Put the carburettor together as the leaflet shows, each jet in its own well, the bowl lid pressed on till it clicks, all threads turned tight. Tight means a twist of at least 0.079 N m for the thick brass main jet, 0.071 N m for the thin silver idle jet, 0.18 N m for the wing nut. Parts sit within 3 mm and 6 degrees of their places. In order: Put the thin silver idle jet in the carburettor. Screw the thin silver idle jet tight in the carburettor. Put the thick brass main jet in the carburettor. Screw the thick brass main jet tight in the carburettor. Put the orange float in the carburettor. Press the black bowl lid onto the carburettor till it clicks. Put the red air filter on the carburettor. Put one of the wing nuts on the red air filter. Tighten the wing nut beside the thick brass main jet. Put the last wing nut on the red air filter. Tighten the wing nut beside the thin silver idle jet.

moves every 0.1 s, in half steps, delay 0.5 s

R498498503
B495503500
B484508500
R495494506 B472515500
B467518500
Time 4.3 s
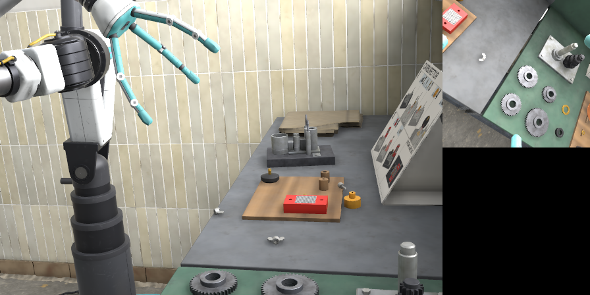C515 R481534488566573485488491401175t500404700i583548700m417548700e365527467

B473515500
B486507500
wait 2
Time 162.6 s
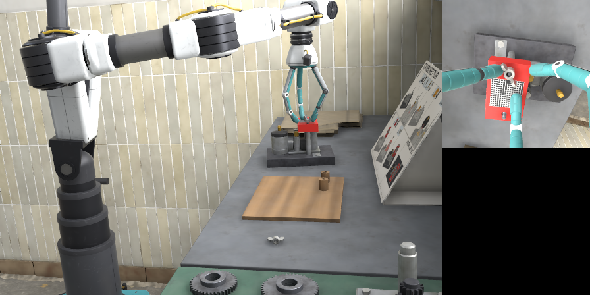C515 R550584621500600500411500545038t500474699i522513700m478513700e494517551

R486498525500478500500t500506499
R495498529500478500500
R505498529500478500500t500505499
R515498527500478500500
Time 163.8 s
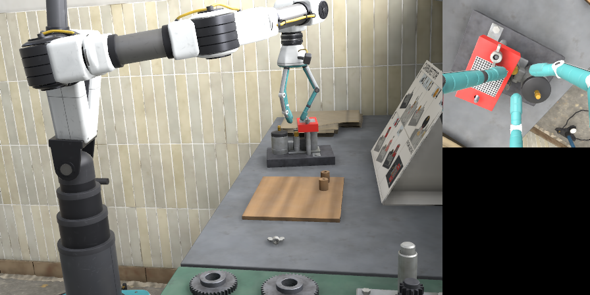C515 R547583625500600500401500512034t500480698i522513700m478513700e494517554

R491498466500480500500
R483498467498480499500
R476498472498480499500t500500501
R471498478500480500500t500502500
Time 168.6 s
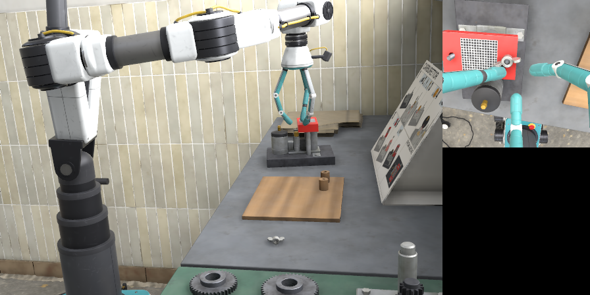C515 R548584618500600500449500414035t500478698i522513700m478513700e493518548

R510498467498480499500t500502499
R500498470498480499500
R491498476500480500500t500505499
R483498479500480500500t500506499
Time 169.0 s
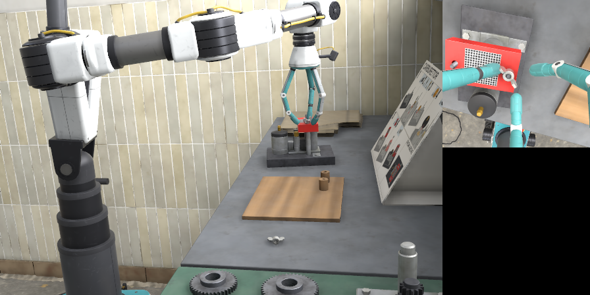C515 R554584617500600500461500408040t500471700i522513700m478513700e494518550

R477498487500478500500t500507499
R473498499500478500500t500507499
R473498509500478500500t500506499
R474498521499478502500
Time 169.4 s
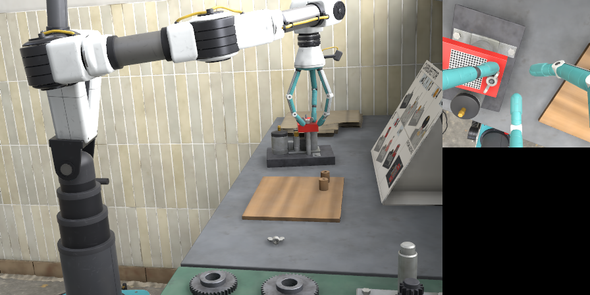C515 R556584612501600500471500404041t500469700i522513700m478513700e493518548

R477498527499478502500
R483498532500478500500t500499500
R493498535500478500500t500497500
R503498535500480500500t500495501
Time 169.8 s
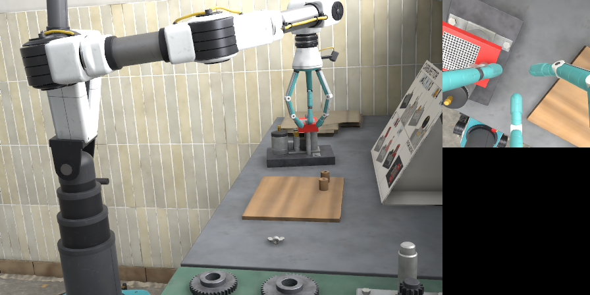C515 R553584610501600500483500401038t500475700i522513700m478513700e493518543

R513500533500480500500t500493501
R519498527500480500500t500492502
R527498518500478500500t500492502
R529498512500480500500
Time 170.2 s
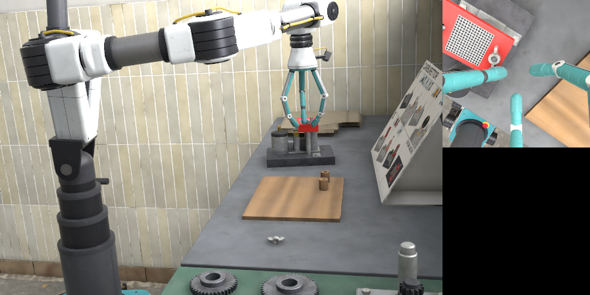C515 R550584613501600500495500400034t500480698i522513700m478513700e493518544

R514500518t500496501
R499500524
R493498522
Rt500503499
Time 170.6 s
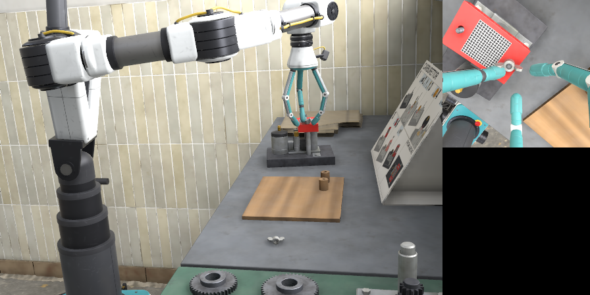C515 R552584616500600500505500400036t500476699i522513700m478513700e494518549

hold
hold
R494498501500512500500t500501500i499499500m501499500
R492498501500526500500t500505500i496498500m505497500
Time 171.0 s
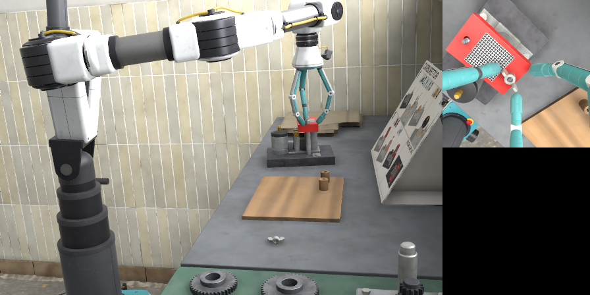C515 R554585620500600500514500401040t500471700i522513700m478513700e494518554

R490498500500536500500i496498500
R488498499500540500500t500505500i496498500m505498500
R488498499500542500500t500501500i498499500m502499500
R490498500500546500500t500506499i493496498m507496498
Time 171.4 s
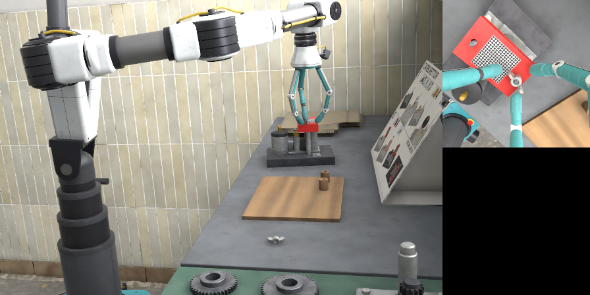C515 R554584621500600500512500401038t500474699i522512699m478512700e494518554

R492498504500568500500t500502500i499499500m500499500
R494498508498592499500t500504499i495497499m505497499
R496498509498612499500t500499501i502501501m497502501
R499498512500622500500
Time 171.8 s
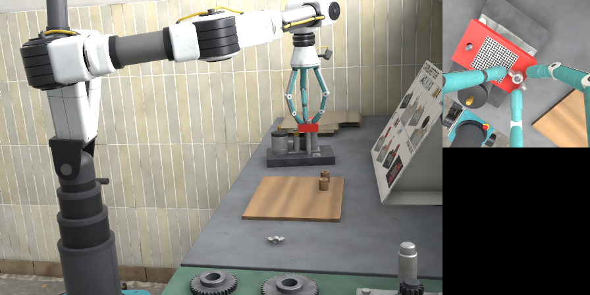C515 R553584620500600500492500400026t500480699i517510699m484509700e494518553

R500498510500626500500
R503498510500628500500t500499500i500501500
R504500508500628500500t500498500
R505498506500628500500
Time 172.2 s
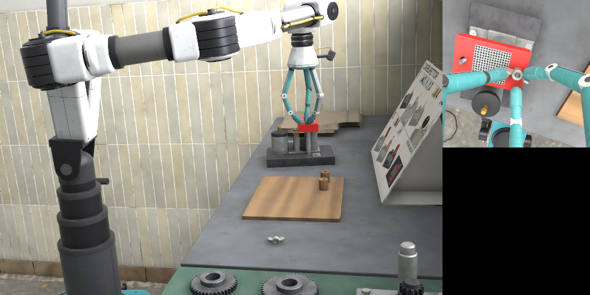C515 R552584621500600500449500414019t500483699i515508699m488507699e494518553

R505498506500628500500i498502500
R506498505500624500500i497502500
R505498504500608500500
R504498501500586500500i494503499
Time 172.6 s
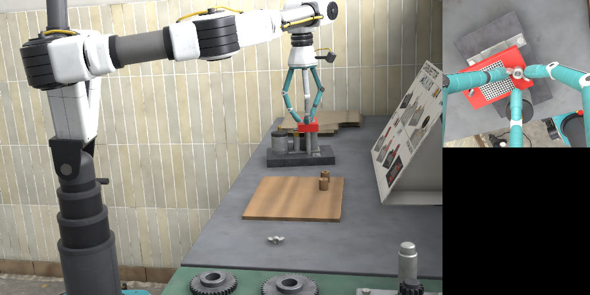C515 R552584622500600500406500467024t500483699i517508700m484509699e494518555

R500498500500556500500
Ri491504499
Rt500498501i490504499
R496498499i488505498
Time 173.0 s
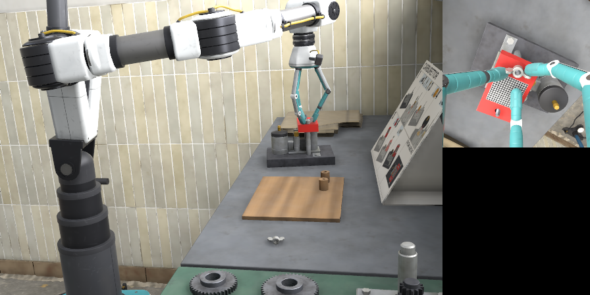C515 R554584623500600500404500526025t500482699i520508700m484509699e494518556

Ri487505498
Ri487506498
Ri486506497
Ri485506497
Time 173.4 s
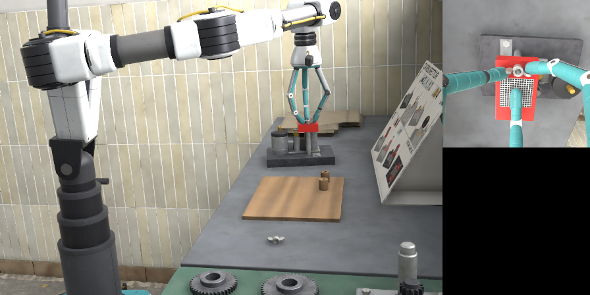C515 R555584623500600500416500554026t500482699i521507700m484509699e494518557

Ri484506497
Ri484506497
Rt500498500i483506497
R493496502499482502500t500492500i488509497m495503500
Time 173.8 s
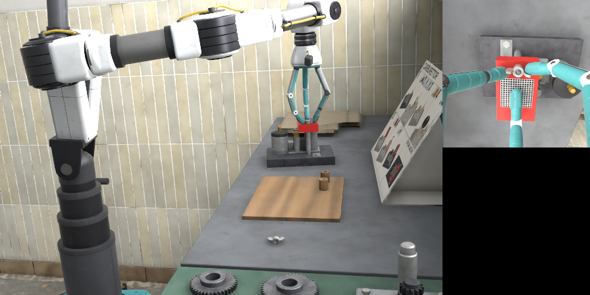C515 R555584623500600500416500555026t500482700i520508700m484509699e494518557

R492492501499452502500t500490500
R488476499501438498500t500490500i489509497
R486456495504446495500t500498500i493507498
R482448471510458487500t500503500i495504498
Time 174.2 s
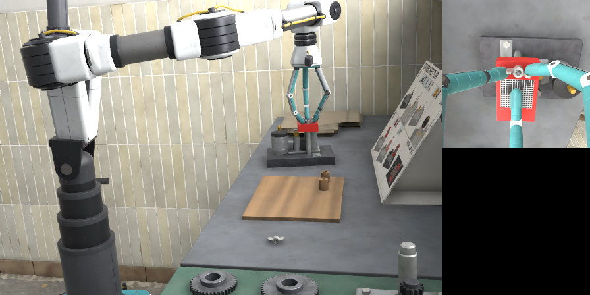C515 R555584623500600500416500555025t500482700i519509700m484509699e494518557

R475456433517462478500t500504500i505497501
R465472398525460467500i510494502
R456482373531454456500i510495502
R449492363532452449500i506497501
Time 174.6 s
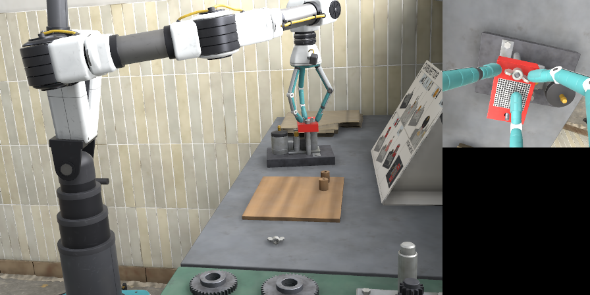C515 R554583622500600500406500535036t500472699i512517698m480512699e494517556

R445494358531452443500
R444500359529454439500
R446502360526454437500e311568300
R446504360519456436500e294560328
